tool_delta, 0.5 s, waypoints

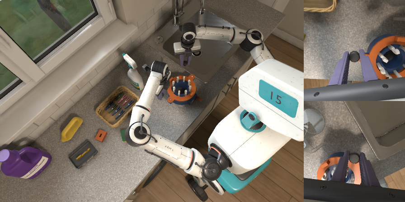R 108 1050 714, -1 100 1, 99 0 12, 25. L -29 1058 520, 0 100 0, 51 0 86, 25. Base. Camera 1211, -7 91 42, 100 8 0

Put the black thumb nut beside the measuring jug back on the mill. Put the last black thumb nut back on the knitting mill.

R449536501499499500475 L461525494500500500475 B500500500
